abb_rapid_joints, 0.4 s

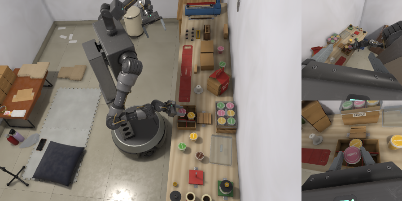R joints -45 16 29 136 -21 -41 -139, 300 -452 927, 76 -20 -62, -25 -97 0, 53. L joints 101 14 -52 133 -61 1 -57, 311 -98 1378, -3 -87 -50, -99 10 -11, 110. Torso joints 848. Camera -107 -1326 2461, 13 57 -81, 91 -39 -13
T_ROB_R: MoveAbsJ [-44.9,16.1,28.8,135.7,-21.3,-41.2,-139.0], vmax, fine, tool0;
T_ROB_R: g_MoveTo 53.2;
T_ROB_L: MoveAbsJ [101.1,14.4,-52.3,132.8,-61.2,0.7,-57.0], vmax, fine, tool0;
T_ROB_L: g_MoveTo 110.0;
Set_torso [847.8];

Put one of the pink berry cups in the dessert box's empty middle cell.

T_ROB_R: MoveAbsJ [-42.8,11.3,27.5,129.0,-18.8,-35.9,-146.7], vmax, fine, tool0;
T_ROB_R: g_MoveTo 50.0;
